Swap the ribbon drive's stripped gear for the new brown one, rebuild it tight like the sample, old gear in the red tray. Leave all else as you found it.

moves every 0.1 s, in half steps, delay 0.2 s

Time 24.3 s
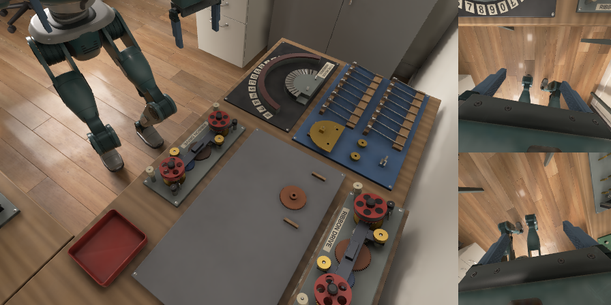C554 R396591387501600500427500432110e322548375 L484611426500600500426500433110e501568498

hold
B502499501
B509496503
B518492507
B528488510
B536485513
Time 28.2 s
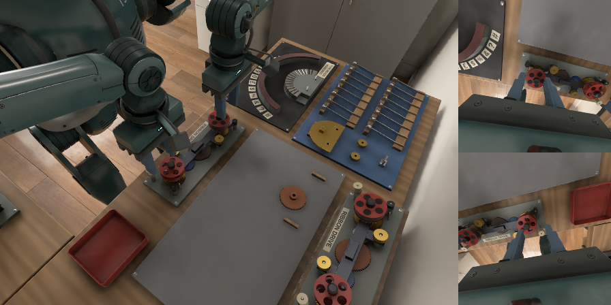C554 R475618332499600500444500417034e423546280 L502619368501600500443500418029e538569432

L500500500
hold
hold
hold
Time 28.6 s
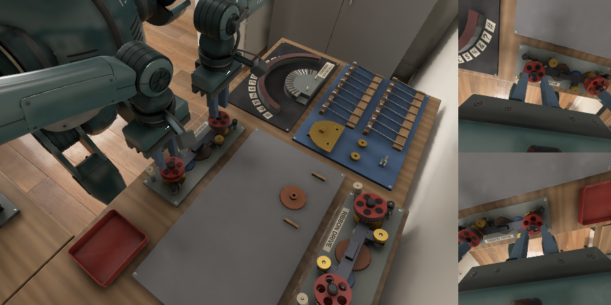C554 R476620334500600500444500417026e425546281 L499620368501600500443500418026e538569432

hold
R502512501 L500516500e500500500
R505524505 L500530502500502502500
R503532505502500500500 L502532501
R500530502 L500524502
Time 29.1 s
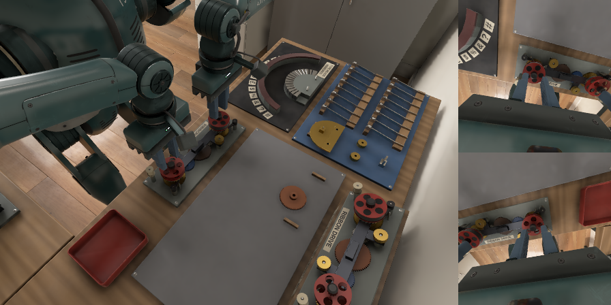C554 R476621334500600500444500417026e425546281 L499622368500600500443500418026e538569432

R500518500 L500512500
R500508500 L500504500
hold
R500500500500500500474 L500500500500500500474
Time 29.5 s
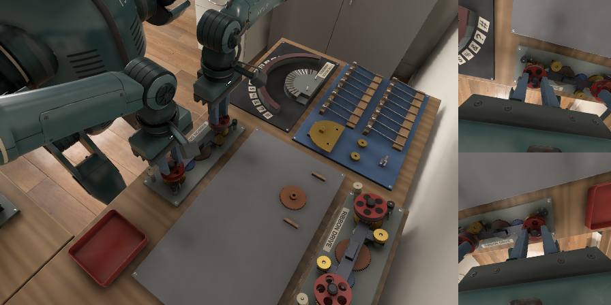C554 R476626334500600501444501417026e427549280 L500626368500600500443500418026e539571432

hold
hold
hold
hold
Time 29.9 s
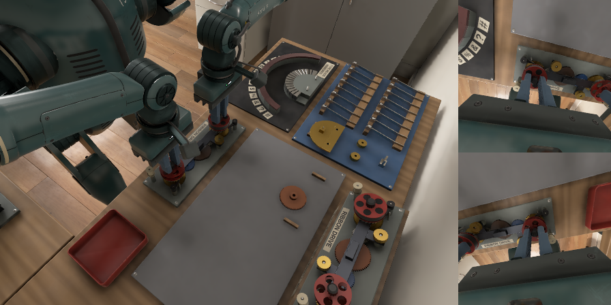C554 R476626334500600501444501417014e427549280 L500626368500600500443500418014e539571432

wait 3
R500490500 L500490500
R500480500 L500480500
R500470500 L500470500
R501474498 L501472498
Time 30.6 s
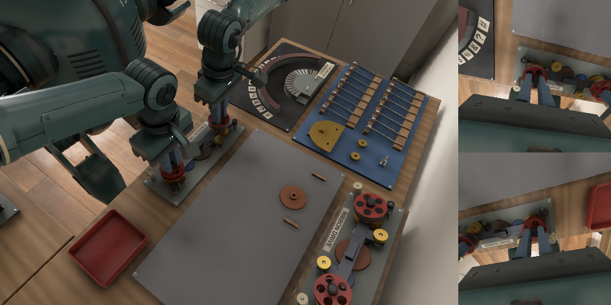C554 R476626334500600501444501417014e427549280 L500626368499600501443500418014e539571432

R513490486 L513490486
R526502473 L528504472
R541520459e510514498 L543522458
R553536448e518522498 L553536448
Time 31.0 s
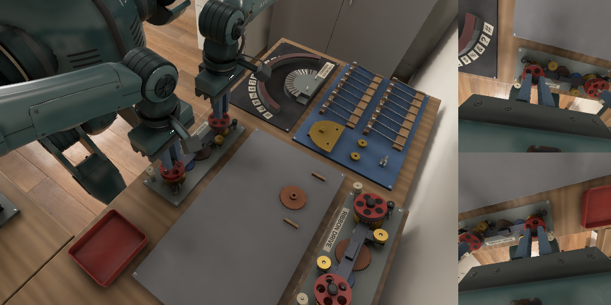C554 R479622331500600501444501417014e426549280 L502621365499600500443500418014e538570431

R557544445 L557544447500500498500
R551548448 L552548450
R535550467 L535550467
R519548483 L519548483
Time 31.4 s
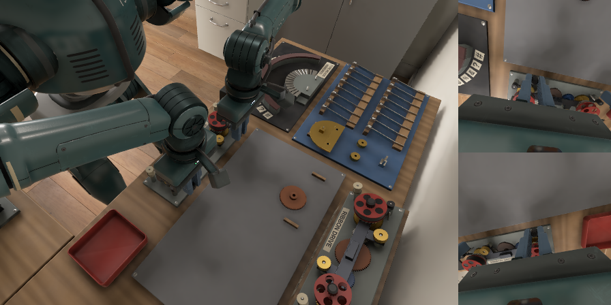C554 R489629322499600502444501417014e429553279 L513629355499600501443500418014e538573426

R507536494 L507536494
R501522498 L502524500
R500510500 L500512500
hold
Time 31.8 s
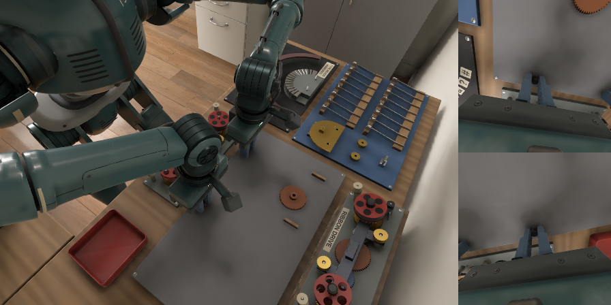C554 R493638318500600501444501417014e433559279 L516638352500600500443500418014e538579423

hold
R500500500 L500500500
hold
hold
hold
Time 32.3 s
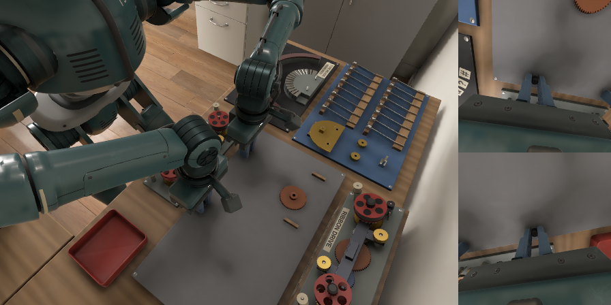C554 R493639318500600501444501417014e433559279 L516638352500600500443500418014e538579423

R500500500500500500512 L500500500500500500512
hold
hold
hold
R500492500 L500492500
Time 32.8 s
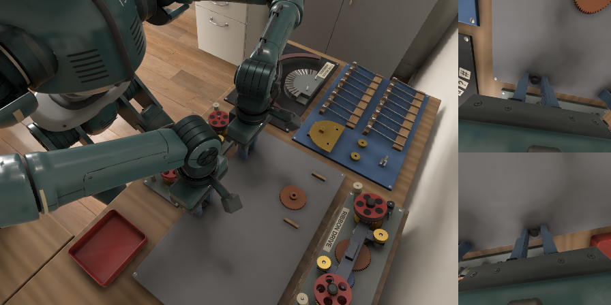C554 R493639318500600501444501417026e433559279 L516638352500600500443500418026e538579423

R500472500 L500472500
R492450508 L491452506
R475438525 L475440523
R457440542500500500538 L457442542500500500538
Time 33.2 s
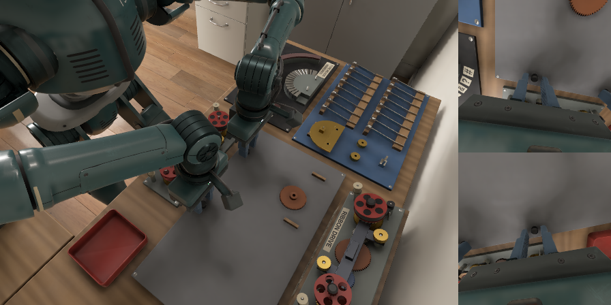C554 R493633319500600501444501417026e431557279 L516632352500600500443500418026e538577424

R440460558e479462507 L440458558
R437480563 L437478563
R447490552 L447488552
R463492534 L463492536e499488515
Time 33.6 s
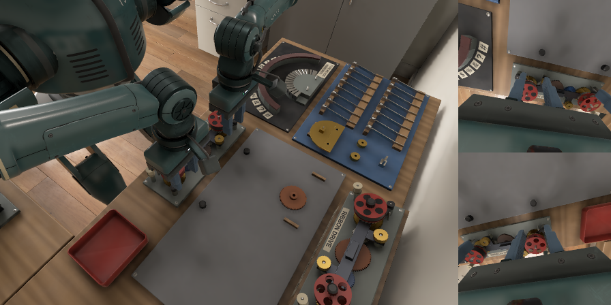C554 R481624330500600501444501417048e427549280 L504623363501600500443500418043e539572430

R481496517 L481496517
hold
hold
hold
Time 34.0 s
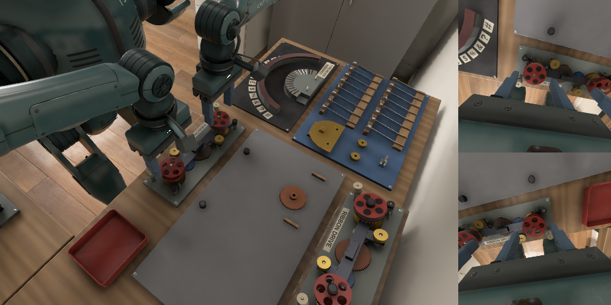C554 R476623334500600501444501417064e426548280 L500622368501600500443500418064e539570432

hold
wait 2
R500520500 L500520500
R500536500 L500536500
R500538500 L500538500
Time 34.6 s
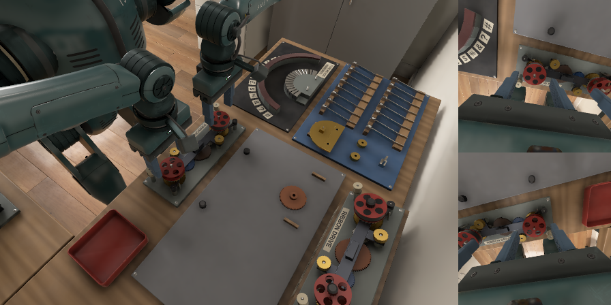C554 R476623334500600501444501417064e426548280 L500622368500600500443500418064e539571432

R500528500 L500528500
R500516502 L498516500
hold
R500500500 L500500500
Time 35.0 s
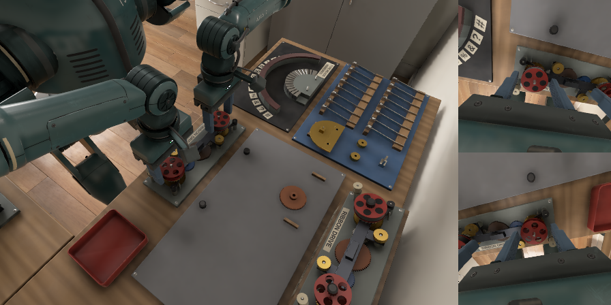C554 R476630334500600501444501417064e429551280 L500629368500600500443500418064e539574432

R500500498500500500460 L500500500500500500460
R500500500500500500460 L500500500500500500460
R500500500500500500460 L500500500500500500460
R500500500500500500460 L500500500500500500460
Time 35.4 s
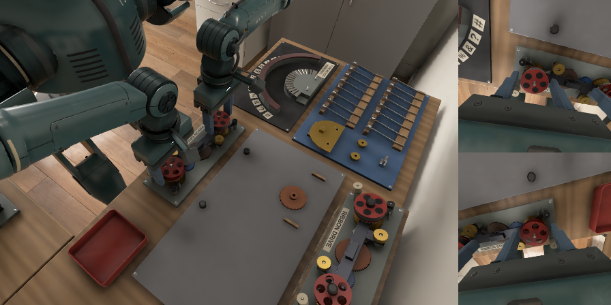C554 R476630334500600501444501417058e429552280 L499630368500600500443500418056e539575432

R500500500500500500490 L500500500500500500490
R500500500500500500490 L500500500500500500490
R500500500500500500490 L500500500500500500490
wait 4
R500484500 L500484500
R500468500 L500468500
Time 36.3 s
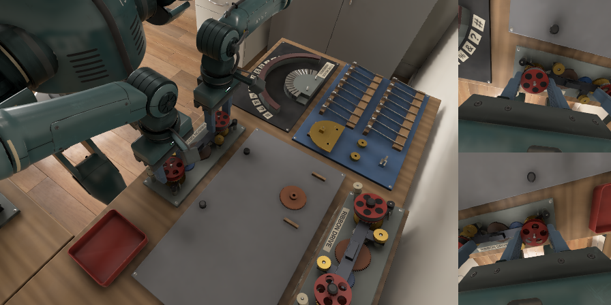C554 R476630334500600501444501417051e429552280 L499630368500600500443500418051e539575432

R500460500 L500458500
R503460497e487478505 L503458497
R518460487 L518460487
R534468477 L534468477
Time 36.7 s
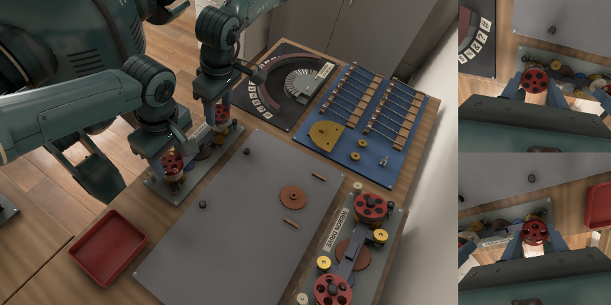C554 R477623334500600501444501417051e426548280 L500622368500600500443500418051e539571432

R551498465 L553498464
R565526455 L565528455e501512485
R571540452 L571542454
R571542452 L573542453
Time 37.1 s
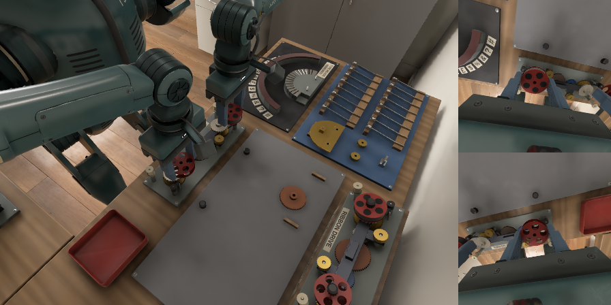C554 R485620328500600501444501417051e427549280 L508620362500600500443500418051e538570431

R569542452e537528509 L571542454500500498500
R565544455 L565544455
R548546468 L546546468
R526548481 L527548483
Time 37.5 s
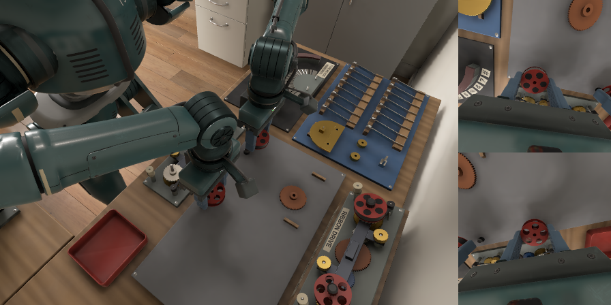C554 R502631317499600502444501417051e437557282 L525630351500600501443500418051e538576424

R511536493 L511538493
R502522500 L503522497
R500510502 L500510500
hold
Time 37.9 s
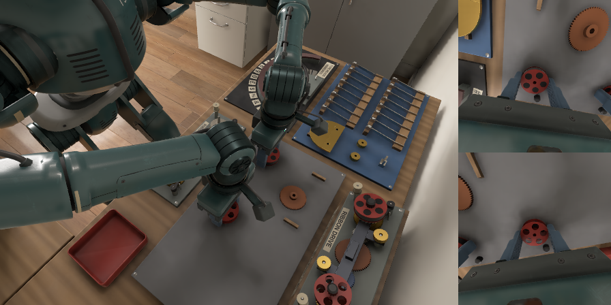C554 R505639315500600501444501417051e440562282 L528638348500600500443500418051e538580422

R500502500
hold
R500502500500500500513 L498502500502500500513
hold
hold
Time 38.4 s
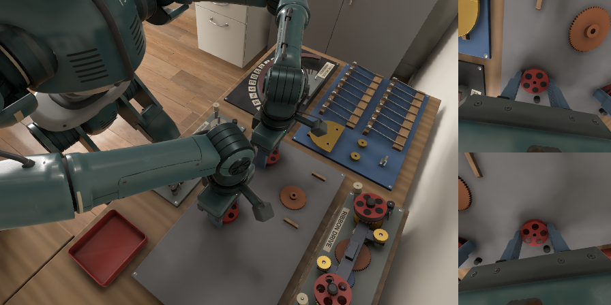C554 R505639315500600501444501417051e440562282 L528638348500600500443500418054e538581422

L500502500
R500494500 L500496500
R500474500 L500476500
R496454501 L497452503e499470504
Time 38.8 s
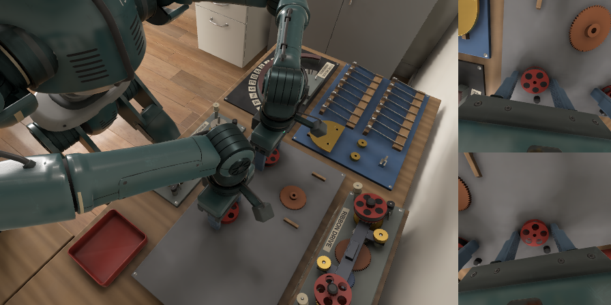C554 R505639315500600501444501417064e440562282 L528638348500600501443501418064e538581422

R477440516e479464499 L479440513
R456440529500500500463 L456440529500500500463
R435456545 L435456545
R421480554 L421480554500500502500
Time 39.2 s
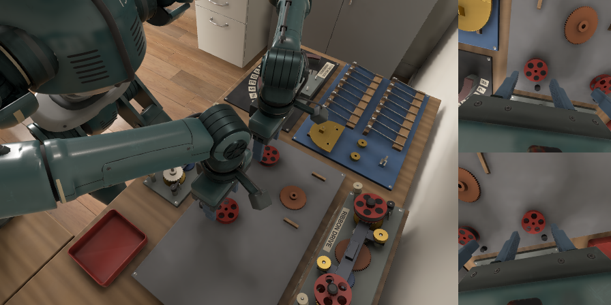C554 R502629317500600501444501417064e437558282 L525628350500600501443501418064e538575423

R415490558e468476495 L417490555
R417492555e471474499 L417490555
R431492546 L431492546
R453494534 L450494533
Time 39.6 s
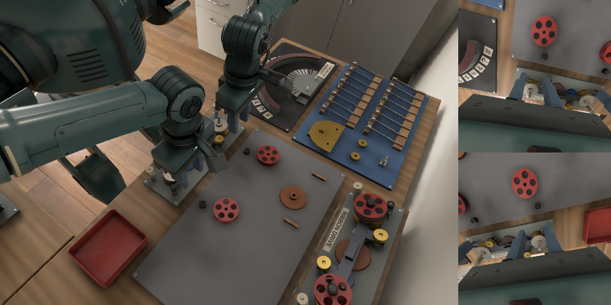C554 R483624330501600501444501417027e428550280 L506623363500600500443501418027e539572431

R476498518 L474498519
L491500506
hold
hold
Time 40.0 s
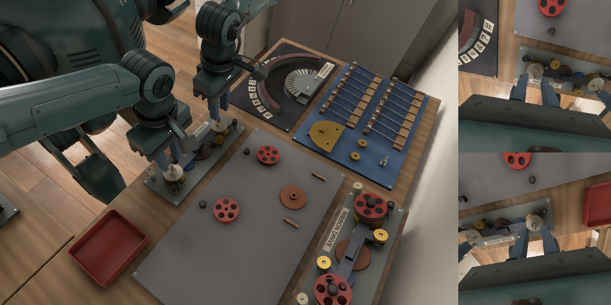C554 R476623334500600501444501417027e426548280 L500622368500600500443501418027e539571432

hold
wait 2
R500522500 L500522500
R500544500 L500544500
R500546500 L500546500
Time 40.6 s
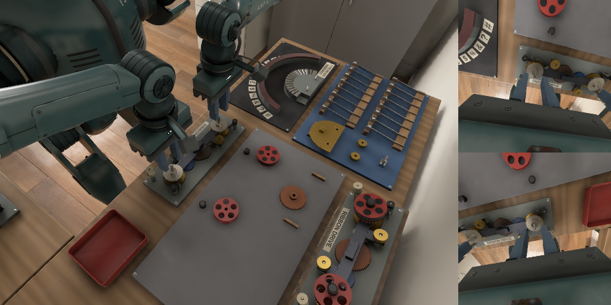C554 R476623334500600501444501417027e427549280 L500623368500600501443501418027e539572432

R500536500 L500534500
R500520502 L498518500
L500506500
hold
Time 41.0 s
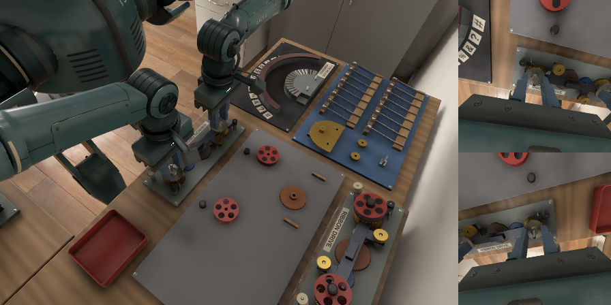C554 R476632334500600501444501417027e430553279 L499631368500600501443501418027e539576431

R500498500500500500473 L500500500500500500473
hold
hold
R500500500
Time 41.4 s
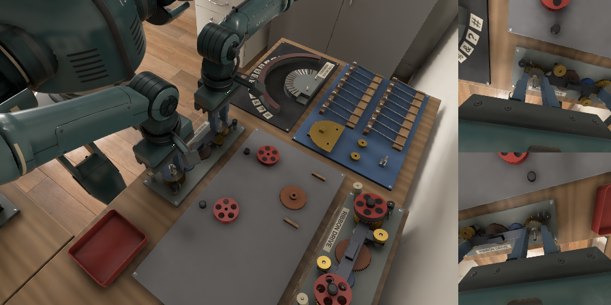C554 R476632334500600501444501417018e430553279 L499632368500600501443501418022e539576431

hold
hold
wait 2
R500480500e493484504 L500480500
R500458500 L500458500
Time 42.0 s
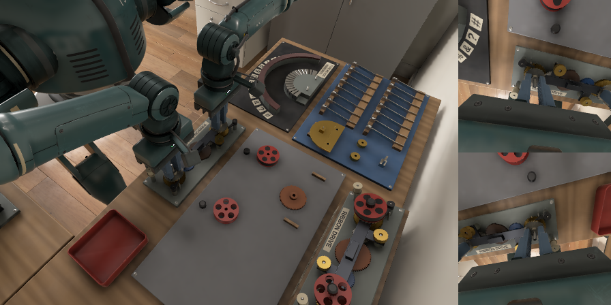C554 R476632334500600501444501417015e430553279 L499632368500600501443501418015e539576431

R500448500 L500446500
R501448496 L501448496
R509454479 L506454482
R521466458 L512466464e494476475
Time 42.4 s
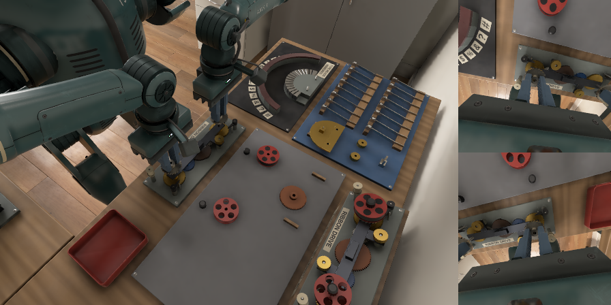C554 R476622334500600501444501417015e426548280 L500622368500600501443501418015e539571432

R532496437 L520498446
R541524424 L525528432
R544540417e499530486 L527544427
R543540415e502528489 L527544427
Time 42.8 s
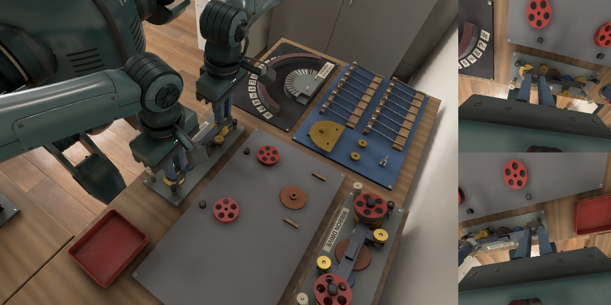C554 R483620322500600502444501417015e423551277 L503620357500600501443501418015e537570423

R542538418e506526492 L526544430
R541540422 L524546437
R531546441 L516546457
R518550463 L509542477
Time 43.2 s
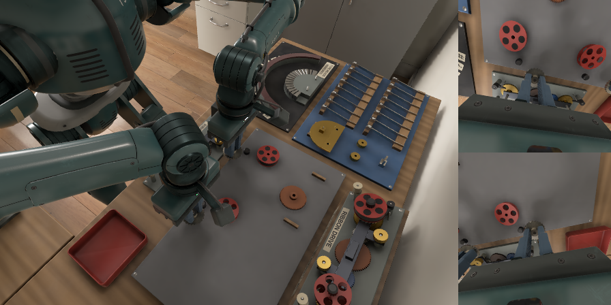C554 R492629304500600502444501417015e424557275 L509630342499600501443501418015e535575412

R508538484 L504532493
R503524495 L500522498
R500512500
hold
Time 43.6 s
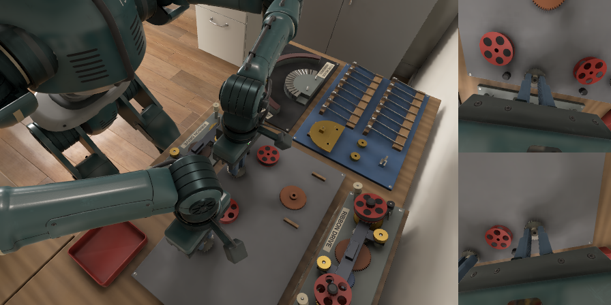C554 R495637299500600501444501417015e425562274 L510636339499600501443500418015e534579410

hold
R500500500
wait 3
R500500500500500500512 L500504500500500500512
hold
hold
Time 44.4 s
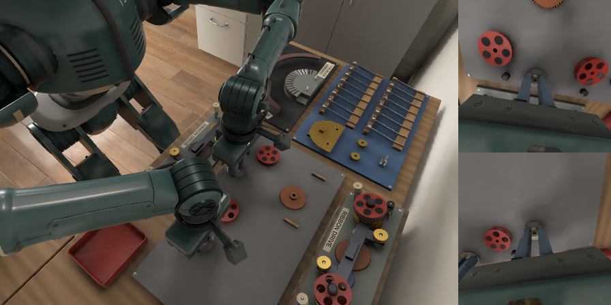C554 R495638299500600501444501417015e426562274 L510637339500600501443500418015e534579410

hold
L500498500
L500484500
L500464500
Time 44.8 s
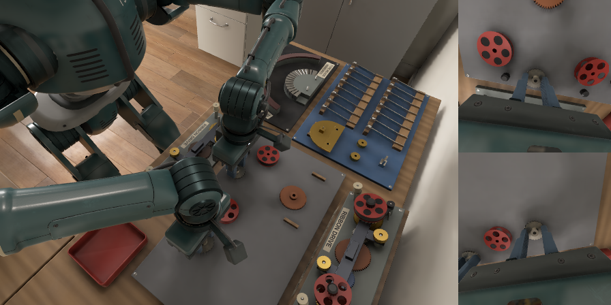C554 R495638299500600501444501417027e425562274 L510637339500600501443500418027e534579410

R500484500 L493450512500508500500
R500464502 L486444526500520500505
R500454502 L478456538500528500500
R500458500 L474478544500534500500
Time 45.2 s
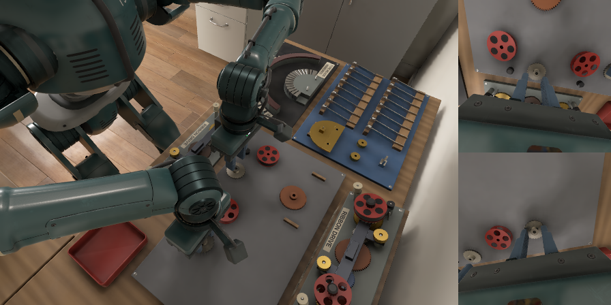C554 R495634299500600501444501417027e425561274 L508628342500600501437500422027e535575412

R500472500 L472492546500536500500
L472494544500534500500
L477496539500528502500
L482496529502522501500
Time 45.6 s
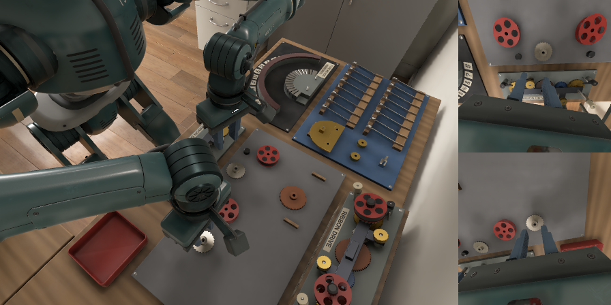C554 R495628299500600501444501417027e424558275 L502624352500600500419500441032e536574418

L492498516502512500500
L497500505500504500500
hold
hold
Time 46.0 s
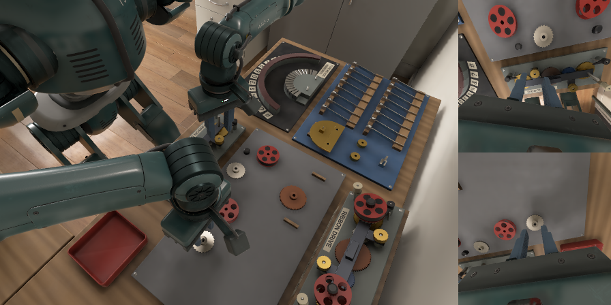C554 R495628299500600501444501417027e424558275 L500624356500600500414500450032e537574420

hold
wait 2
L500504500500508500500e500496502
L500508500500516500500
L500514500500524500500
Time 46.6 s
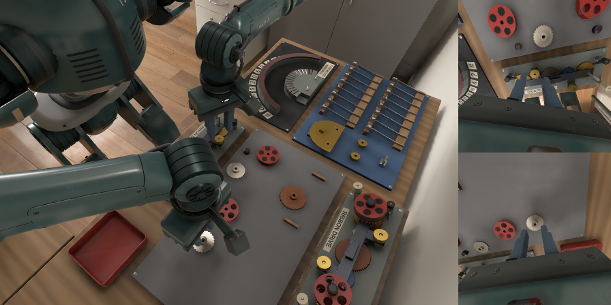C554 R495628299500600501444501417027e424558275 L500624356500600500412500452032e537574421

L500518500500530500500
L500518500500532500500
L500518500500532500500
L498518500500530500500
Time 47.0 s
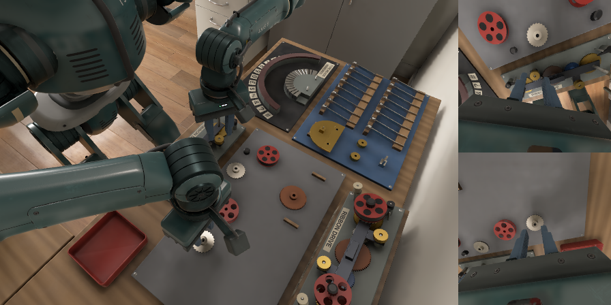C554 R495628299500600501444501417027e424558275 L500627356500600500405500468032e537575420

L498516500500526500500
L500516500500518500500
L500514500500510500500
L500508500500504500500
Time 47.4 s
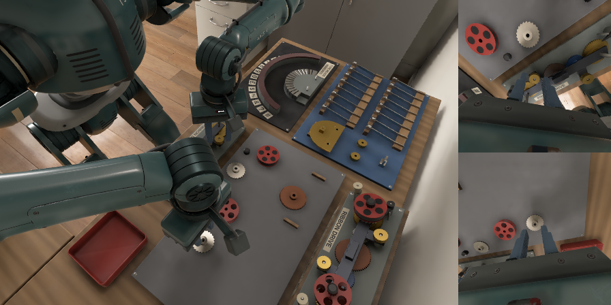C554 R495628299500600501444501417027e424558275 L500631356500600500401500488032e537578420

hold
hold
L500500500500500500468
hold
hold
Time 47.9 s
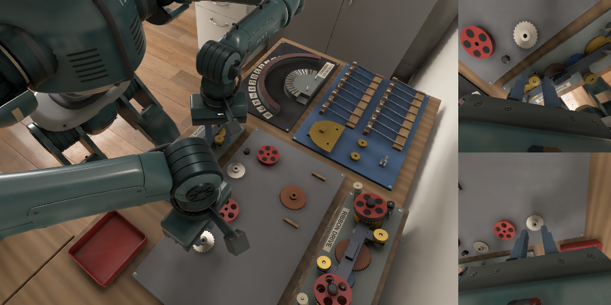C554 R495628299500600501444501417027e424558275 L500632356500600501400500491031e537579420

hold
hold
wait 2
L500500500500492500500
L500500500500486500500
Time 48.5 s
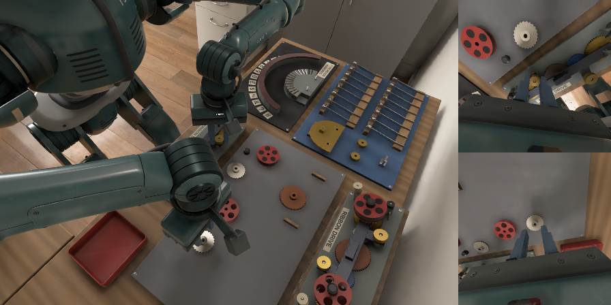C554 R495628299500600501444501417027e424558275 L500632356500600501400500491020e537579420

L500500500500488500500
hold
hold
L500500500500460500500
